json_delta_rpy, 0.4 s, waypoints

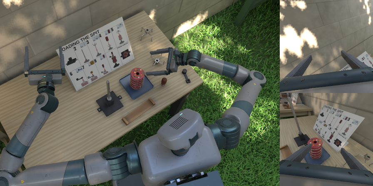R 613 -88 898, 37 76 -54, 90 -44 0, 128. L 618 430 1232, 99 -9 -7, -10 -98 -20, 128. Base. Camera -117 276 2338, 36 -16 -92, -27 -96 6

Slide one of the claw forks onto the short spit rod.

{"right": {"position": {"x": 63.6, "y": -99.8, "z": -66.7}, "rotation": {"roll": -5.2, "pitch": 2.4, "yaw": -23.4}}, "left": {"position": {"x": -0.1, "y": -0.3, "z": 0.1}}}
